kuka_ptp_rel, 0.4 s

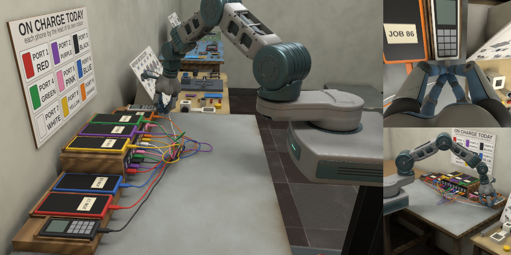R joints -9 53 54 77 -1 34 91, 617 -345 41, 20 -17 -96, -69 -72 -2, 6, tips 0 -15 157, 15 0 156, 0 10 158, -11 0 158. Torso joints 597. Base. Camera 360 862 530, 11 -90 -42, -99 -12 0

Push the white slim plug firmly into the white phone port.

PTP_REL {A1 -0.19, A2 0.44, A3 -0.58, A4 0.52, A5 -0.13, A6 0.03, A7 -0.15}
GRIP(26.1)
SET_thumb({thumb_x 0.0, thumb_y -11.6, thumb_z 4.1})
SET_index({index_x 16.2, index_y 0.0, index_z 5.9})
SET_middle({middle_x 0.0, middle_y 20.6, middle_z 5.9})
SET_ring({ring_x -21.9, ring_y 0.0, ring_z 5.7})
